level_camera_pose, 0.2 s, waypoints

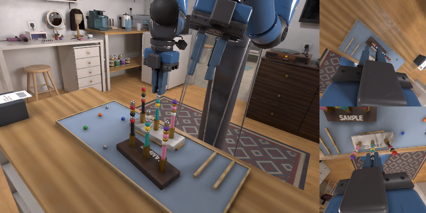R 14 225 567, 0 100 0, -82 0 58, 11. L 85 99 356, -22 94 -26, -96 -17 20, 23. Base. Camera 404, 3 45 89, 100 -7 0
R503556392500600500418500558011 L521525339478594474404483520023 B500500500

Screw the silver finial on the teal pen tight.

R503556392500600500453500588008
